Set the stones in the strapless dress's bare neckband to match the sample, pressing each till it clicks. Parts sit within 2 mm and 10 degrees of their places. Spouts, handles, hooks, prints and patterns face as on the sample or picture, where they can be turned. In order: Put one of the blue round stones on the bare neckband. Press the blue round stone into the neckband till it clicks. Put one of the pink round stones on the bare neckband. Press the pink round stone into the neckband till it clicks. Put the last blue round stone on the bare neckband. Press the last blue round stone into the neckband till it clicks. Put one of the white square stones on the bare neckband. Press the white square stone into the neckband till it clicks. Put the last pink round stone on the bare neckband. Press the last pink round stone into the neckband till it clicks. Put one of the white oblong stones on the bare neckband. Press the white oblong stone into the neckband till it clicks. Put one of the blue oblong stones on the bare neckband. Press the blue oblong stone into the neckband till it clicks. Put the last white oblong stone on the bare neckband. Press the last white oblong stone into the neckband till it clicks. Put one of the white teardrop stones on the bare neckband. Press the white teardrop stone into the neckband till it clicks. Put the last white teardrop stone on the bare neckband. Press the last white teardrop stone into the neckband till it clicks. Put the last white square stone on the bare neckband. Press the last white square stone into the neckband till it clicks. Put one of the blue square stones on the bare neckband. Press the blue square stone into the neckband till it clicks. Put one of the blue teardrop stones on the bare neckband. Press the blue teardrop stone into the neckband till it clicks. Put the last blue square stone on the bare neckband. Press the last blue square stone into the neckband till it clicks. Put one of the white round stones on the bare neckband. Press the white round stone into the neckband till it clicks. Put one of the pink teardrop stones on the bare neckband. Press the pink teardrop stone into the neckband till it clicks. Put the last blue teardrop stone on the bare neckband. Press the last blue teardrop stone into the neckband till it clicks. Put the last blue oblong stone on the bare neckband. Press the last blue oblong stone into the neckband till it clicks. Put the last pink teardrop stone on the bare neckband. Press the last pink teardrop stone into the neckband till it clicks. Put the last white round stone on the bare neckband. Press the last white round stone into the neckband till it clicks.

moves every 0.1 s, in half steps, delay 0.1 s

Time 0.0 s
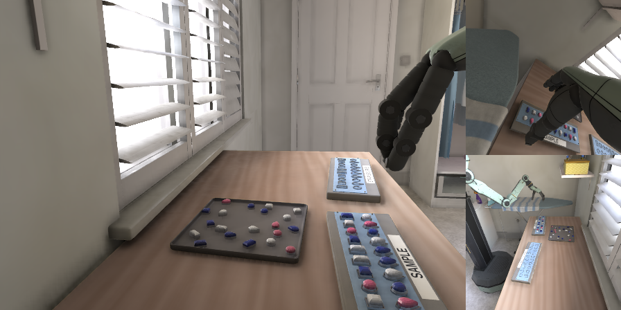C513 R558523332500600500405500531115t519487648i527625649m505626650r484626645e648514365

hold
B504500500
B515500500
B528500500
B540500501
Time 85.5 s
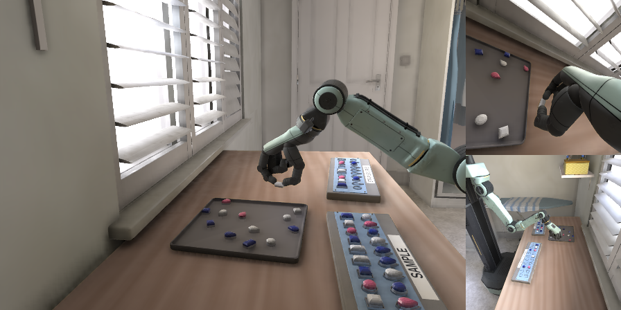C513 R531573468500600500421500561008t522536629i524574631m508552581r487550571e628555427

R577498573502488499500
R575500574501488497500
R577502573499488498500
R577500573500488500500
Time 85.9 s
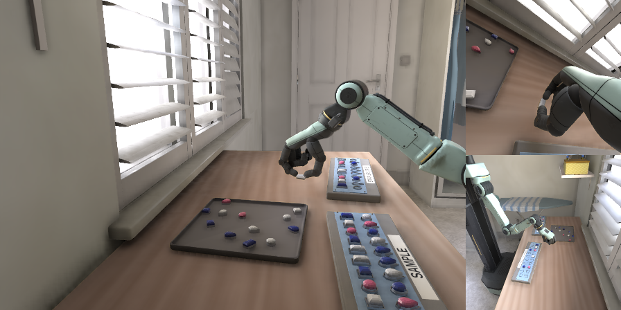C513 R550573486500600500415500552008t522536629i524574631m508552581r487550571e641558434

R577500573500488500500
R577500573499488498500
R575500574501488497500
R575500574502488499500
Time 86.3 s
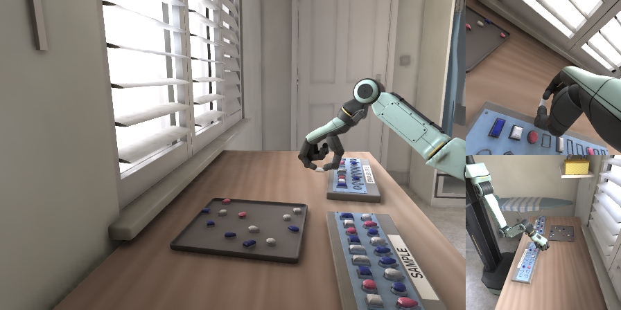C513 R565573500500600500411500545008t522536629i524574631m508552581r487550571e646559438

R573500570500488500500
R568500564499488498500
R557504553499490498500
R540508541500494500500
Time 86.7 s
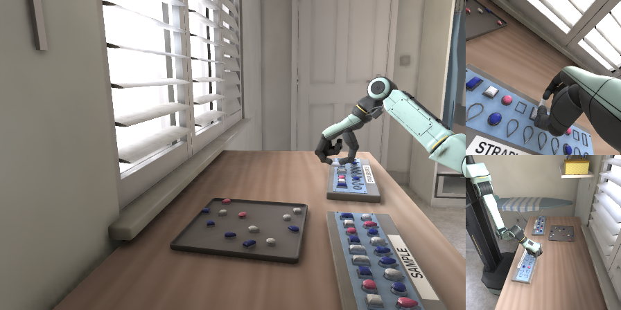C513 R581573515500600500407500536008t522536629i524574631m508552581r487550571e651558445

R527516525502496499500
R516518515
R507510506
hold
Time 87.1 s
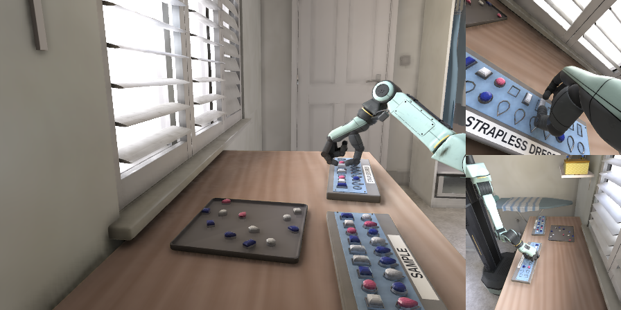C513 R586576521500600500406500534008t522536629i524574631m508552581r487550571e653558448

hold
R500510500500496500500t500501499i501496498m500501499
R500516500500494500500t500501500i500498499
Rt500499500i500501500m500499500
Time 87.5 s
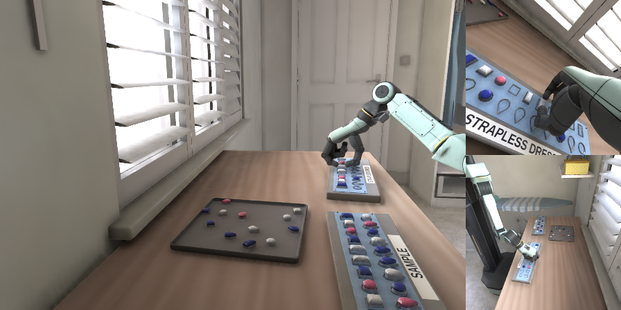C513 R586578521500600500405500531008t522536629i524573631m508553580r487550571e654558448

R500500500m500499501
R500490500t500499500i500502500
R500482500t500498500i499504500m500500502r500499502
Rt500499500m500500505r500499505
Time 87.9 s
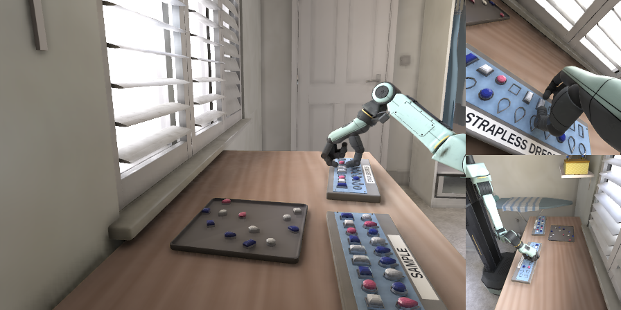C513 R586576521500600501405500531010t522534629i524576631m508552581r487550572e653557448

Rt500501500i500502500m500500506r500499506
R499500498m500501506r500500505
Rr500500504
hold
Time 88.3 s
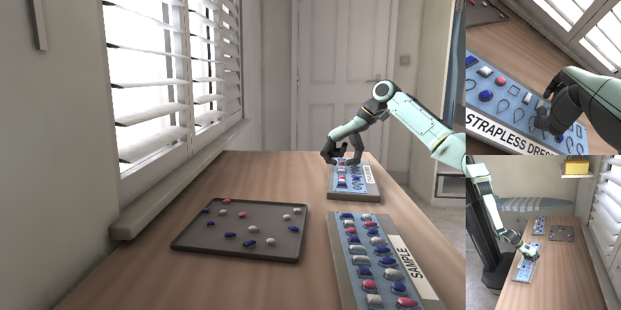C513 R586575521500600501405500531011t522535629i523578631m508552588r487549578e653557448

hold
R483502506m500500501
R469506509
R476520506
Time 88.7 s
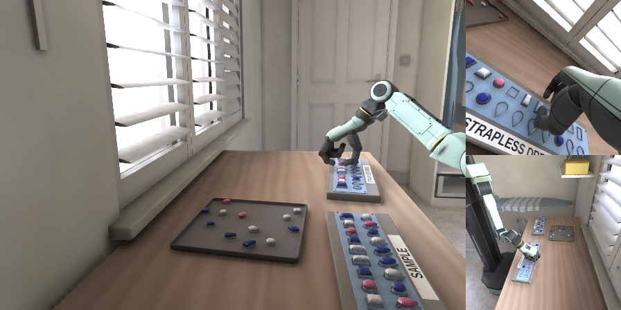C513 R584576521500600500405500531011t522535629i524578631m508553589r487549579e652557449

R495534502
R505546498
R507554497t500497504
R504552498497500499500
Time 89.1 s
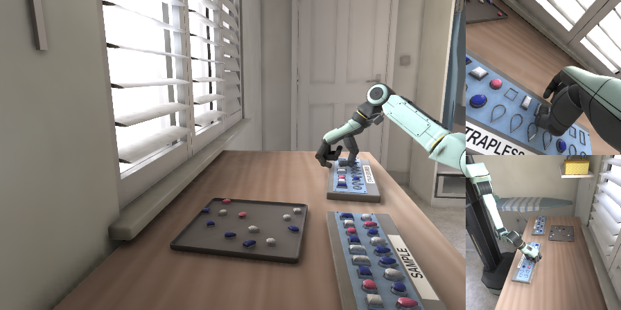C513 R583578522500600501405499531006t522540622i524578631m508553589r487549580e652557449

Rt500493509
Rt500492511
Rt500490512
R499542498t500489513
R499516498t500488514
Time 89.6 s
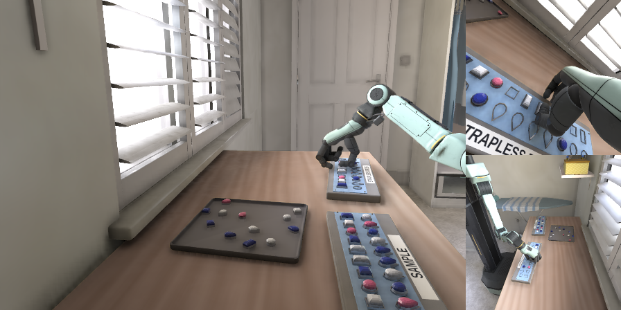C513 R583578522500600501405500531006t522540622i524578631m508553589r487549580e651557449

R499490498t500487514
R492480493499502503500t500486511
R485480481501504502500t500487507
R473484468501508502500t501493502
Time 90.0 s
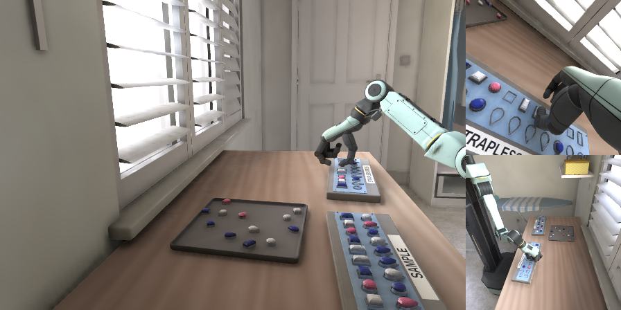C513 R581575521501600500405501532014t522532634i524578631m508553589r487549580e650556450

R456488461501514502500t501504496
R438496451500518500500t500508493
R427498441500520500500t500508494
R426500437500522500500t500505496
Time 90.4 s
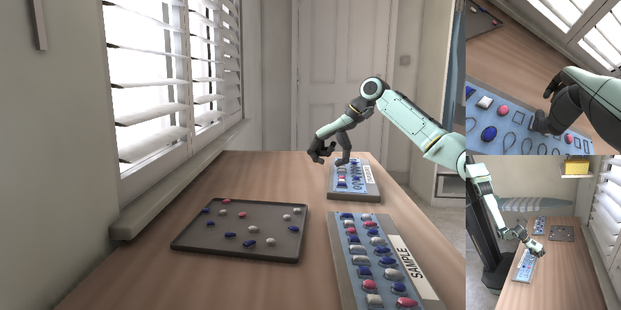C513 R570573511501600500410501543015t522531631i524578631m508553589r487549580e646557444

R425500435501522502500
R424500438501520502500
R424500438500520500500
R424500438500522500500
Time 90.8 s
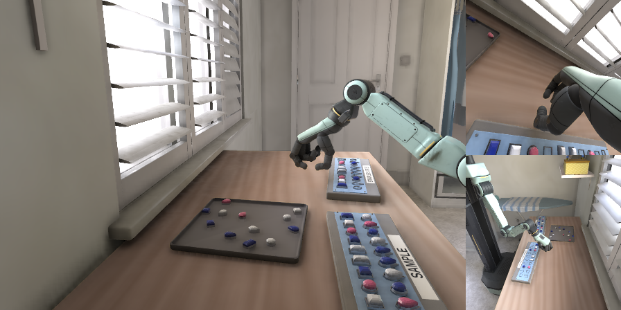C513 R553573497500600500418500557011t523535629i524578631m508553589r487549580e639557437

R426500437500522500500
R426500437501522502500
R426500437501520502500
R424500438500520500500
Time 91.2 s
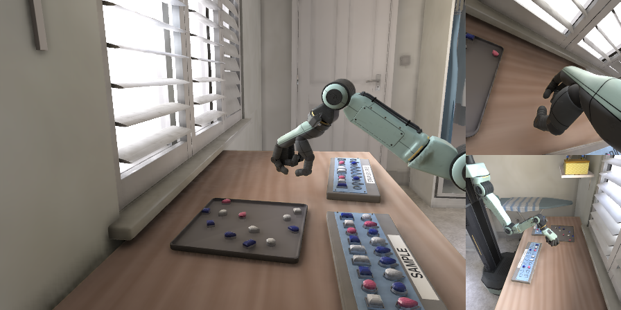C513 R539573485501600500428500569011t523535629i524578631m508553589r487549580e632555433

R424500438500522500500
R423500436501522502500
R426500437501520502500
R426502437500520500500
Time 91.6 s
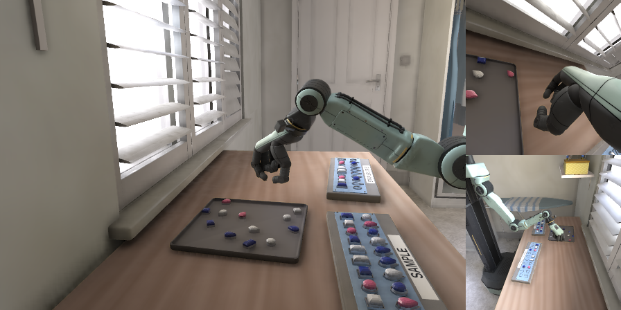C513 R520573469500600500442500581011t523535629i524578631m508553589r487549580e616548426

R426506437498522501500
R426510439501522502500
R431512443501520502500
R443516451500516500500
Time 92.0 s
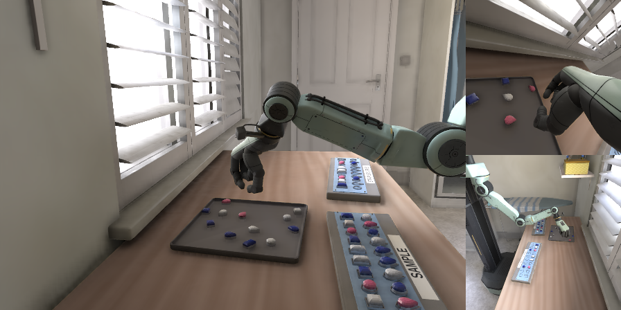C513 R505574457501600500454500589011t523535629i524578631m508553589r487549580e605540422

R455522463500512500500
R469528475499508503500
R482528484499504503500
R492518493
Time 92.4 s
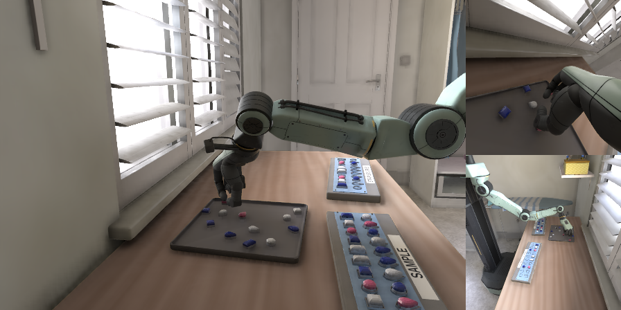C513 R494580448500600500464500593011t523535629i524578631m508553589r487549580e595530417

hold
R500500500
hold
Rt500499500i500498500
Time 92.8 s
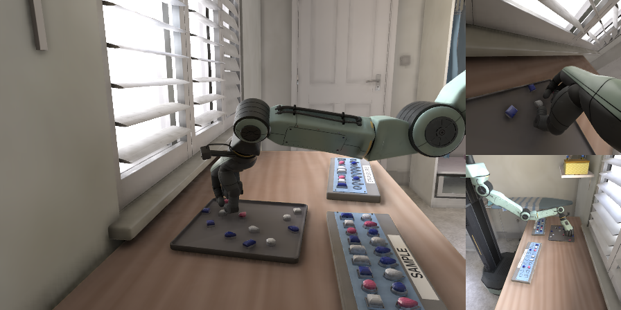C513 R494581447500600500464500593011t523535629i524578631m508553589r487549580e594530417

R496506502500502500500t499503500i500495500
R493512503t500503500
R495512502t500504500i501495500
R498510501t500503500i501495500
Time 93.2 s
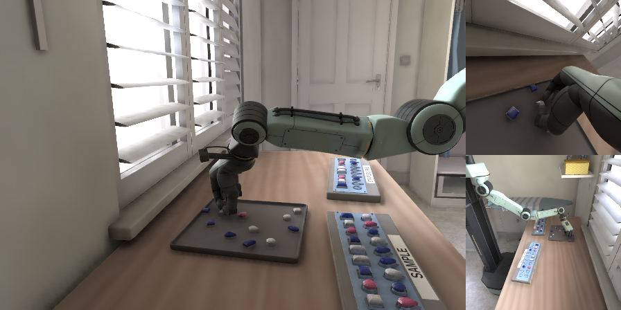C513 R493583448500600500465500594007t522537629i524573631m508553589r487549580e593528417

Ri501495500
Rt500497500i500495500
Rt500499499i500499499
Rt500501499i500498498m500500497r500500497
